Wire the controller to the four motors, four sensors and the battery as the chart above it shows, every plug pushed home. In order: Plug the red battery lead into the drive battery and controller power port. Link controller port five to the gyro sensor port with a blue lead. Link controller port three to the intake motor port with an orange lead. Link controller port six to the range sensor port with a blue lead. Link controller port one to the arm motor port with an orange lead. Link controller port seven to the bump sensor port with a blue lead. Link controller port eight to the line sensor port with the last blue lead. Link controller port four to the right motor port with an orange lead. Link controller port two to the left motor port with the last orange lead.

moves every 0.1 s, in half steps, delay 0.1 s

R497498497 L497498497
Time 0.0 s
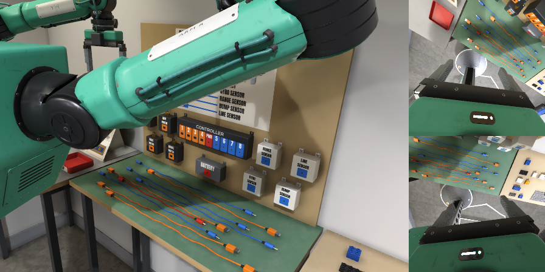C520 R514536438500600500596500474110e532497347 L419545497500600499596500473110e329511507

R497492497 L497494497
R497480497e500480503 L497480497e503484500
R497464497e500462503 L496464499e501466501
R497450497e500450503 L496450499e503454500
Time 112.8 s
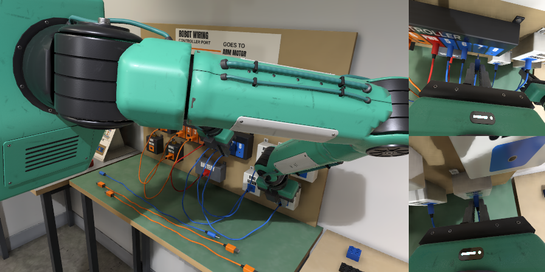C520 R564633452534583544579500439012e563532355 L519605479536582544578500438011e427527504

R498498499500500500500
hold
hold
hold
R498498499500500500514
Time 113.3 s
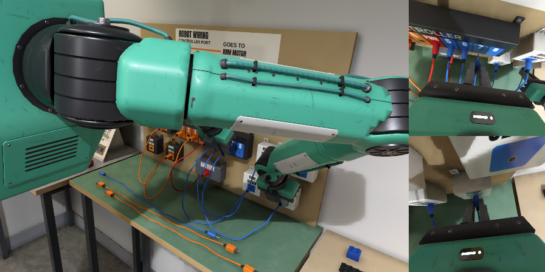C520 R564633452534583544579500439012e563532354 L519605479536582544578500438011e427527503

R498498499501500498507 L497496501
R498498499503500497500
L501496504
R496496499 L504498508
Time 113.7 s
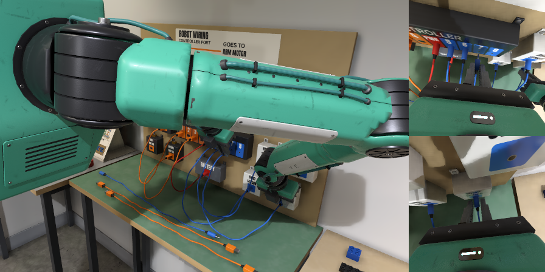C520 R564633452535582545579500439019e563532354 L519605479536582544578500438011e427527504

L504498508
L504498508
L504498508
L503498510
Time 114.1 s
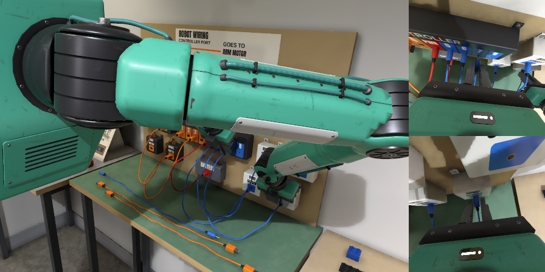C520 R564633452535582546579500439019e563532354 L520605481535582544578500438011e427527503

R496496499 L506498513
R493494495 L506498513
R492492493 L507498511
R492490493 L506498513
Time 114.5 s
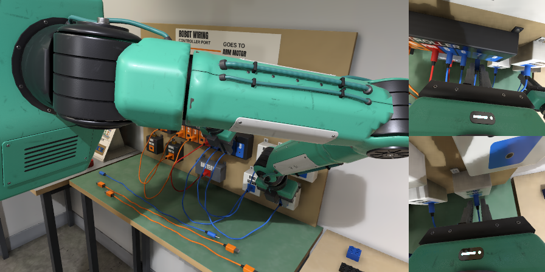C520 R563632451535582546579500439019e563532353 L522605482535583544578500438011e427527503

R494492494 L507498515
R494492494 L510500519
R494492494 L511500517
R499500502 L497498501500500500500
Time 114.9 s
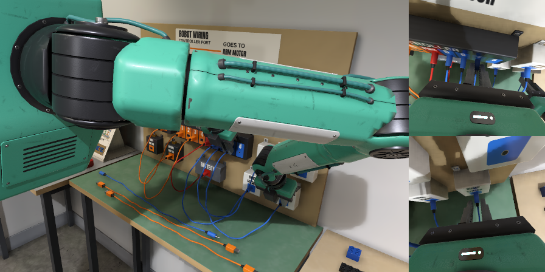C520 R562630450535582546579500439019e563531351 L522605483535583544578500438011e427527503

L497500501501500498500
hold
hold
hold
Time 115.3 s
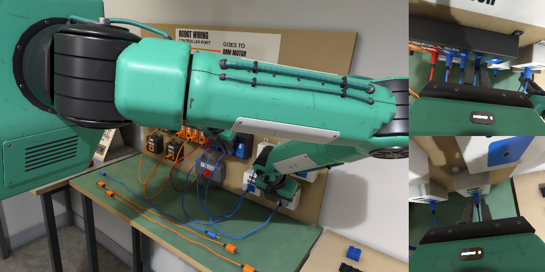C520 R563631451535582545579500439019e563532352 L522605483535583544578500438011e427527503

hold
L499498502501500498514
L499498502503500499507
hold
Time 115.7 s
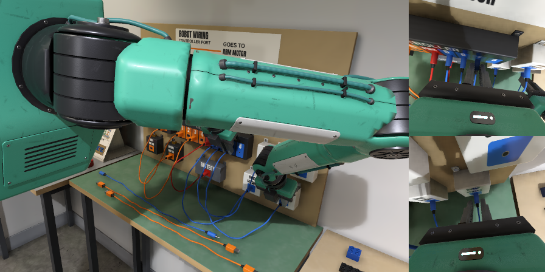C520 R563631451535582545579500439019e563532352 L523605483535582544578500438018e427527503

hold
R495496496 L494496498501500498503
R485486484 L487482489
R471474468 L473466480
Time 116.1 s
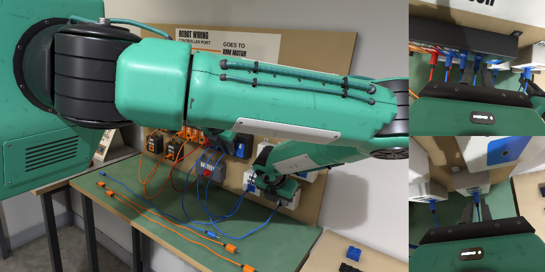C520 R562630450535582546579500439019e563531350 L522604483536582545578500438021e427526503

R460474462498504499500 L444460484503496499500
R453480464498508499500 L414468497503492499500
R453488472500518500500 L397480514500480500500
R457494478500530500503 L393488525500470500500
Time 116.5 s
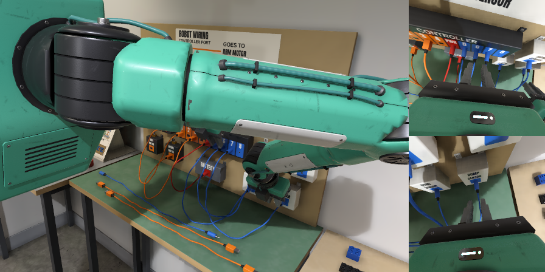C520 R553626442538582543575500433019e563531346 L507597482533581548582500443021e418521509

R460496481500536500500 L390494528500464500500
R460498481500534500500 L386496527500466500500
R460498481500530500500 L386496527500468500500
R458498481498530499500e495518538 L384496528500470500500
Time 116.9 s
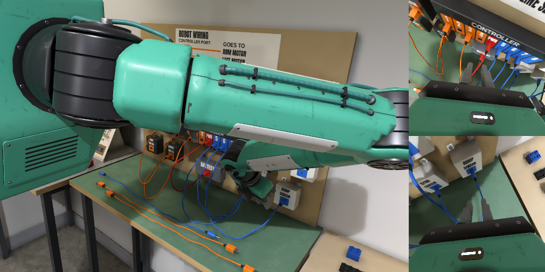C520 R545626439547582532556500417022e563536351 L484596488521581554593499464021e406521516

R457498483499530497500e495516543 L383500530499470502500
R457500483501530498500 L382504532499468502500
R456504482500530500500 L383512530500468500500
R456504482500532500500 L386518527500468500500
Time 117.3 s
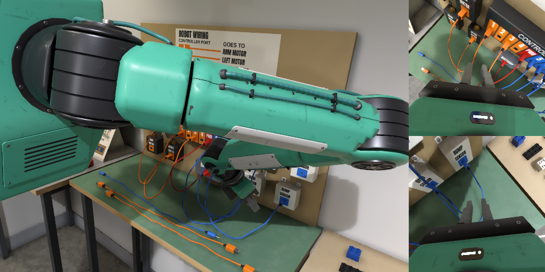C520 R536626435553582521537500407022e561540359 L460597495509581558599499485021e389522522

R453506483500534500500 L388528528500466500500
R452510485498536499500 L390536528499464502500
R454512486498536499500 L395546526499462502500
R454514486500538500500 L398554525500462500500
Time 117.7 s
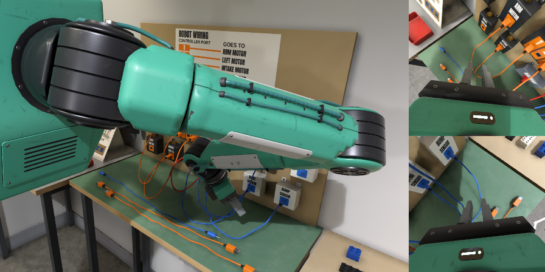C520 R527628432557582507512500401022e558548368 L438604502494582558599500511021e373527524

R452516487500538500500e475530551 L405562523500462500500
R452518487500538500500e475518559 L407568522502462501500
R453518489500536500500e474512561 L412572521502462501500
R453520489500538500500e473512556 L416572521500462500500
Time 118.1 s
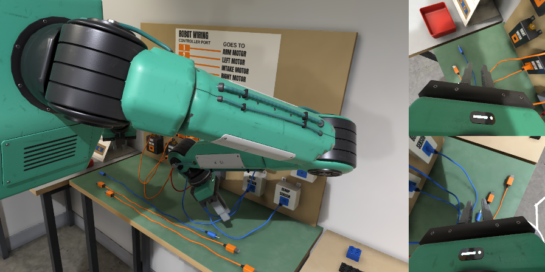C520 R517632430556582491485500401022e553553379 L419618507478581554593500538021e360535523

R458518491500538500500e473504556 L423568519500462500500
R461518490500538500500e476496555 L430564517500462500500
R466518494500536500500e479496548 L438558518500464500500
R471518498500534500500e480508533 L446554519500468500500
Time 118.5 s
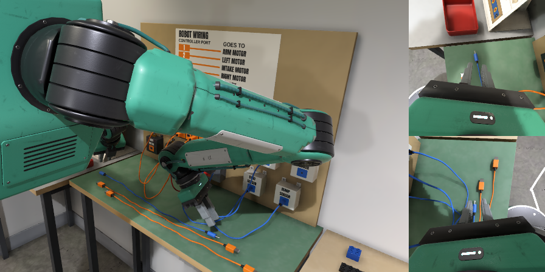C520 R508636429552582476458500409022e548553390 L404632512464581546579500562021e351541521

R487522508500530500500 L465550526500470500500
R500526519499526502500 L485546531501474498500
R511522523499522502500 L504532529501480498500
R514516520500516500500 L512520521500486500500
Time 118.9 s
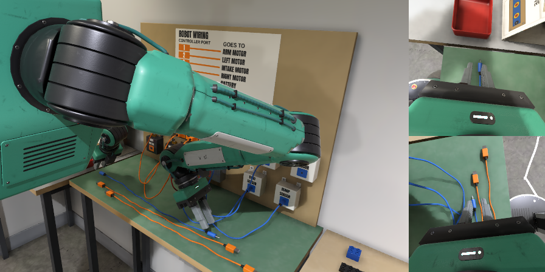C520 R507641432546582466441499419022e545557394 L399642518456581538565500576021e350546520

R509508510502508501500 L511506510500492500500
hold
hold
hold
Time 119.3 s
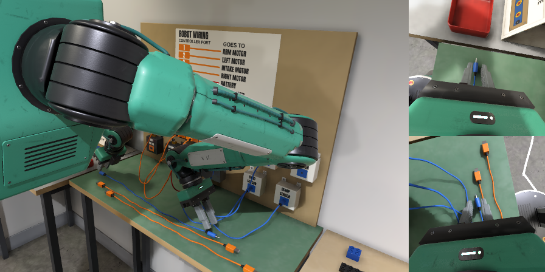C520 R509643434544582464438499422022e544558394 L401643519454581537563500578021e351546520

hold
hold
hold
R503498499 L503498497
hold
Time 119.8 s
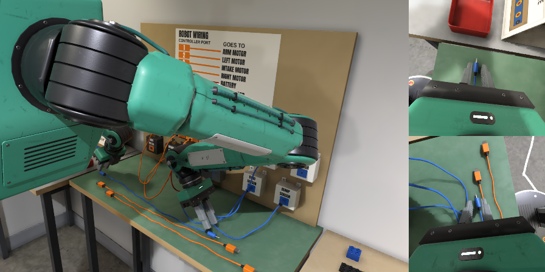C520 R509643434544582464438500421022e544558394 L401643519455581537563500578021e352547520

R501500498
hold
hold
R499512496501486498500 L497508497499494497500
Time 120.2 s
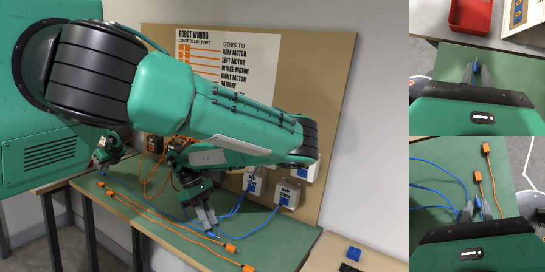C520 R509643434544582465438500421022e544558394 L401643519455581537563500578021e352547520

R500524494501474498500 L494520498499488497500
R499530496501478498500 L494526498498490499500
R499526497 L500526500
R499520497 L501520498
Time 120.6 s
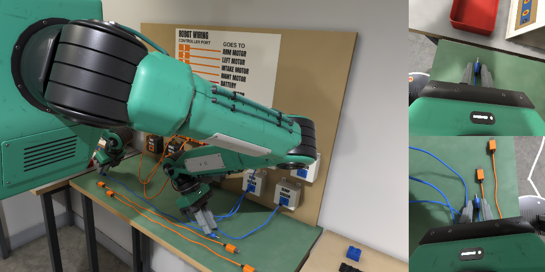C520 R509648433550582471449501414022e543559394 L400648519453582533558500581021e352549519

R501514498 L501512498
hold
hold
hold
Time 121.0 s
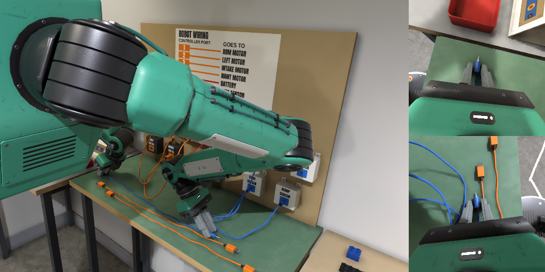C520 R509649433550581471449500414022e543560395 L401650519453582533558500581021e353550519

R501506498500500500478 L501502498501500498479
hold
hold
hold
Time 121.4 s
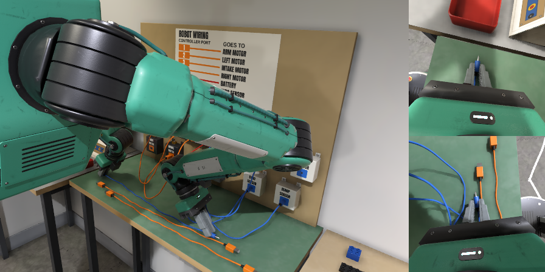C520 R509649433550581470449500414012e542560395 L400650519453582533558500581012e353550519

L501502503500500500500
hold
hold
R500482500 L503480499
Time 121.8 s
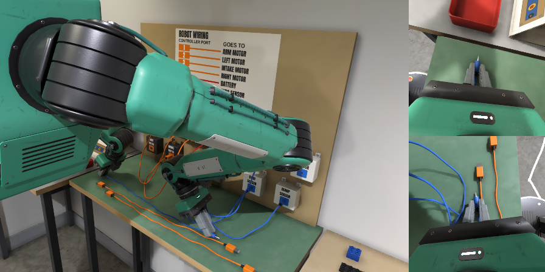C520 R509649433550581470449499414012e542560395 L400650519453582533558501581011e353550519

R500460500 L506456496501502498500
R504446495502490501500 L512442490500510500500
R506446489502480501500 L518446481500522500500
R507452488500474500500 L523450478502530501500e510472508
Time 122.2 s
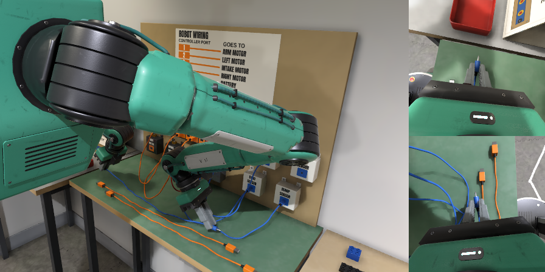C520 R509640433552582475455501411012e546554393 L403641518457582537564500576011e351546520

R508456490500470500500 L525456477502534501500
R510458491500468500500 L530458477500536500500
R513458488499468502500 L535456472500536500500
R519454488499468502500 L549454464500536500500
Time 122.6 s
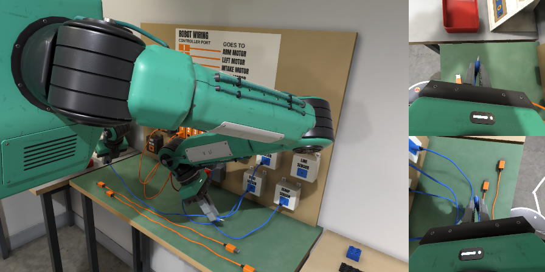C520 R511631431555582487477500403012e550546391 L409631513468582547582499558011e353541522

R526452486502468501500 L565452455502536501500
R530454487502470501500 L577454451502536501500
R534458489500470500500 L584458450500534500500
R536462489498470499500 L587462448499532502500
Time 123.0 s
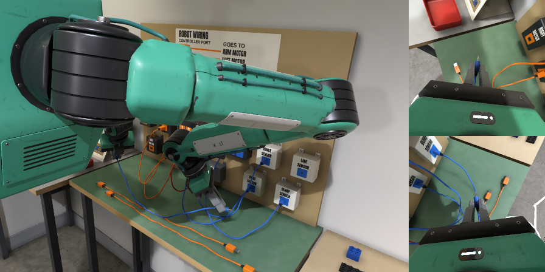C520 R518622429556583501500501400012e556535383 L424622503481582554594499534011e366538523

R536464489500472500500 L587464448500532500500
R536464489500474500500 L589464449500530500500
R536466489500476500500 L589466447500528500500e593484491
R536466489500476500500 L589468447500526500500
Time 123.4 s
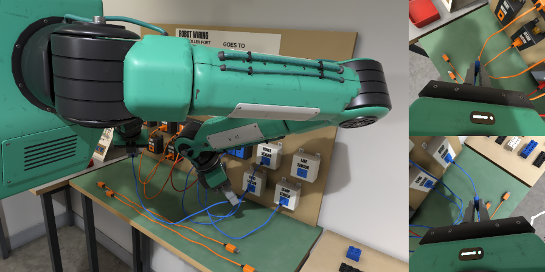C520 R525615427555583511519501402012e561526371 L443615492493582557599500513011e384536521

R536468489500476500500 L589468447500526500500
R535466491500476500500 L589466447500526500500
R536468494500476500500 L589468449501528498500
R536468494500476500500e506480424 L590470452501530498500
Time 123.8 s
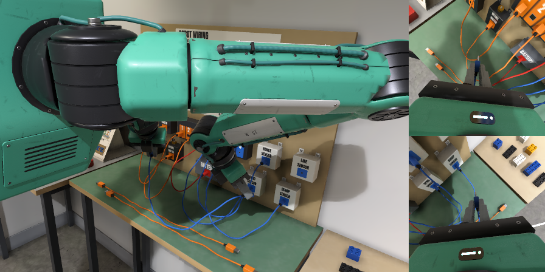C520 R534608425552583521536501407012e563518356 L462608481504582557600500494011e403533517

R537470496500474500500e506492413 L594470453500532500500
R539472499503472499500e502504405 L595472455500532500500
R542474502503472499500e498504412 L596474458498532499500
R544478507500474500500e494502428 L596480464498528499500
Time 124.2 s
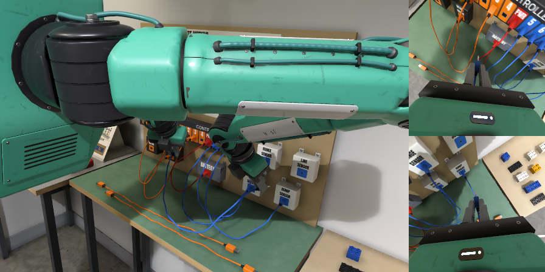C520 R542603425547582531554501416012e563518337 L482603471517582555596500471011e417529510

R550478516500478500500 L599478474501526498500
R553488525500478500500 L601490485501526498500
R556496533501474498500 L603496497500530500500
R556500539501470498500e497510484 L602502507500532500500
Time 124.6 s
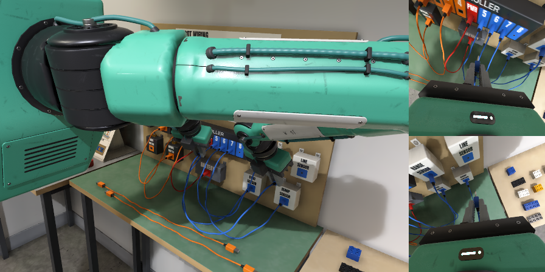C520 R554600429541583539568501427012e562516329 L504601467527582550588500453011e427526503

R555504541500472500500 L595504513499534497500
R551508542502480501500 L580508520499524497500
R543510541502488501500 L563512527501512498500
R529512536 L542514530
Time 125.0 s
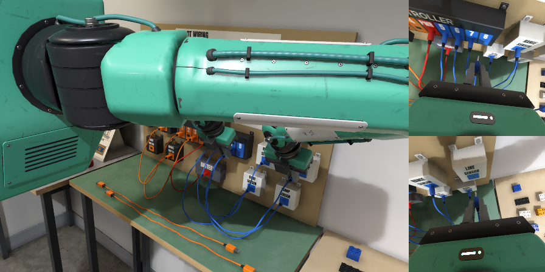C520 R566602438534583545578501438012e562518330 L522603470535582545579500439011e432527499

R520510528 L524512528500502500500
R510506514 L508506518
R501500504
hold
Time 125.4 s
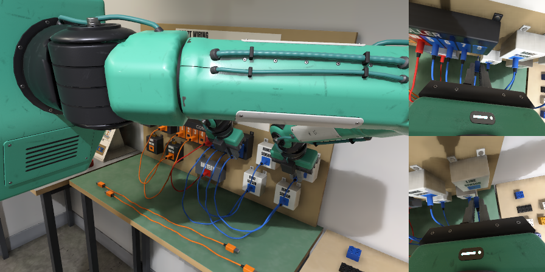C520 R569604442534583545579501438012e563518334 L526605474536582544578500438011e433528498

hold
hold
hold
R496498501 L496500501
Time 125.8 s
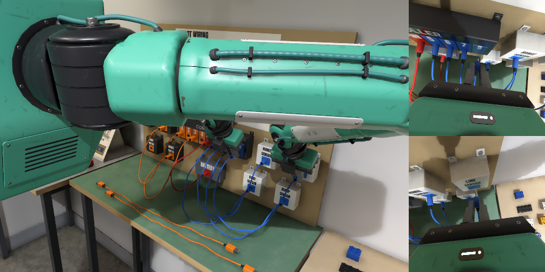C520 R569604442534583545579501438012e563518334 L526605474536582545578500438011e433528498

R494496500 L494498500
L494498500
hold
hold
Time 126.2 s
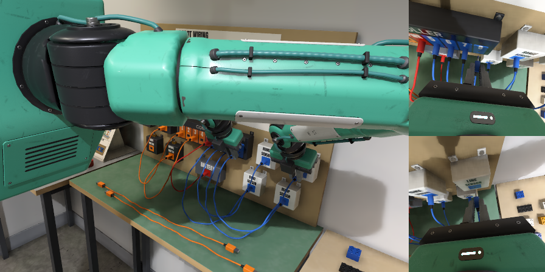C520 R568604442534583545579501438012e563518334 L525605474536582545578500438011e433528498

hold
hold
hold
R498494499
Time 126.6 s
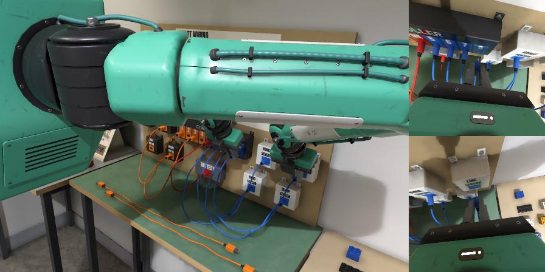C520 R569604442534583545579501438012e563518334 L525605474536582545578500438011e433528498

R500492500
R501494504
R504496508
R503496510
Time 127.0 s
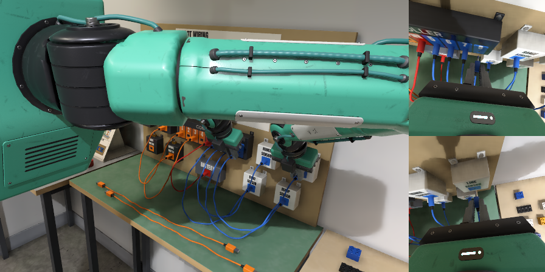C520 R570603443534583545579501438012e563518334 L525605474536582545578500438011e433528498

R503496510
R504498508
R504498508
R505498508
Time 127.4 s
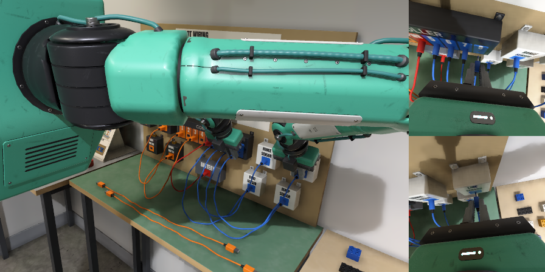C520 R571603444534583545579501438012e563518336 L525605474536582545578500438011e433528498

R507498511
R507498511
R507498511
R508498513
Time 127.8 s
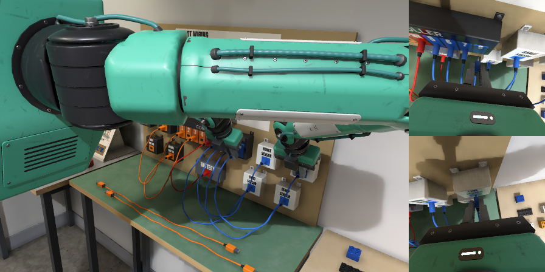C520 R572603446534583545579501438012e563517337 L525605474536582545578500438011e433528498

R509498516501500498500
R511498517
R509498516
R512496519e501494522
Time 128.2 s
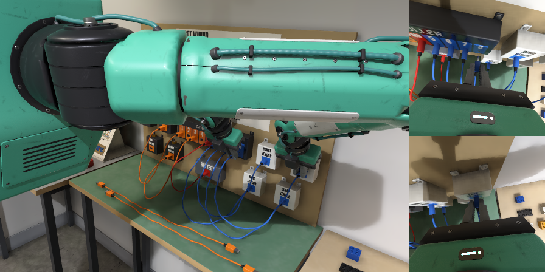C520 R573603447533584544579501438012e563517339 L525605474536582545578500438011e433528498

R497498501501500498500e500504500
R497498501503500497500e499510496
R497498501
hold
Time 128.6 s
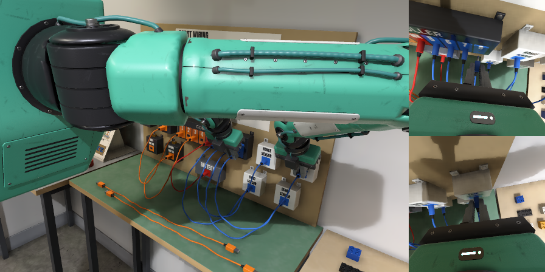C520 R573604447534583544579501438012e563517339 L526605474535582545578500438011e432528499

hold
hold
R496498499500500500500
hold
hold
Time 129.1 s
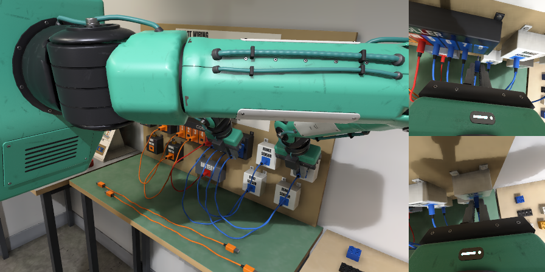C520 R573604447534583544579501438012e563517338 L525605474536582545578500438011e432528499

hold
R496498499500500500515
R498496499501500498507 L498496499
R497494501503500499500 L498494499
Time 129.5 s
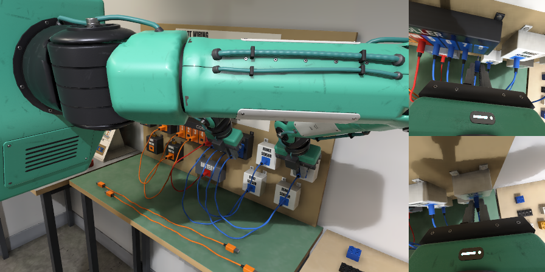C520 R573604447534583544579501438025e563518338 L525605474536582545578500438011e433528498

R496496501503500499500 L501494503
L502496505
R498498499 L504498508
L503498510
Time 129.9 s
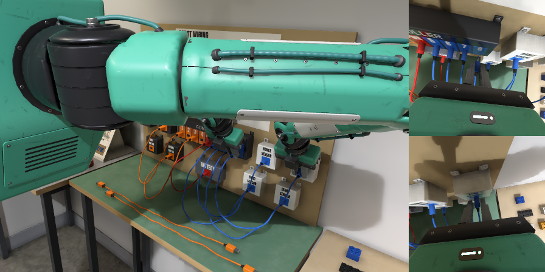C520 R572603447534583545579501438019e563518338 L526604475536582545578500438011e433528498

L504498508
R496496499 L504498508
R493494495 L504498508
R492490493 L504498508
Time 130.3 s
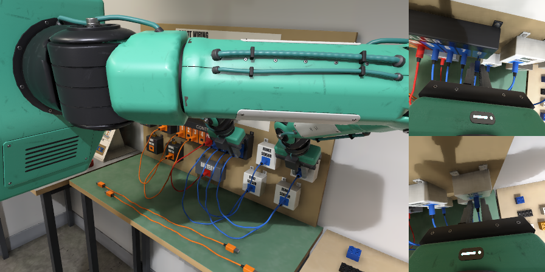C520 R573603447534583545579501438019e563518337 L528605477535582545578500438011e433528498

R492490493 L505498508
R492490493 L507498511
R492492493 L507496511
R494492494 L507496511
